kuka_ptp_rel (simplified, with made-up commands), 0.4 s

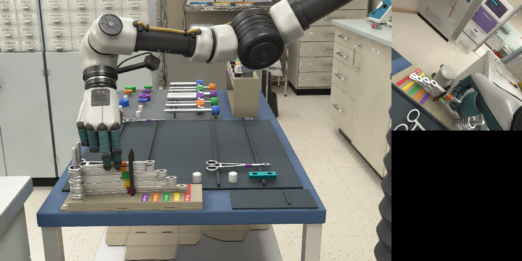R joints 37 43 56 69 -89 -72, 493 -498 85, -1 1 -100, 61 79 0, 6, tips 15 36 124, 24 57 125, 7 57 125, -10 43 56, -22 42 51. Torso joints 425. Base. Camera 986 246 426, -66 -69 -31, -72 69 -1

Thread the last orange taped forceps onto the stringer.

PTP_REL {A1 0.14, A2 0.00, A3 0.09, A4 -0.05, A5 -0.14, A6 0.15}
GRIP(16.9)
SET_thumb({thumb_x -0.4, thumb_y -18.7, thumb_z 3.9})
SET_index({index_x 1.1, index_y 11.4, index_z 1.7})
SET_middle({middle_x 0.7, middle_y 14.5, middle_z 3.7})
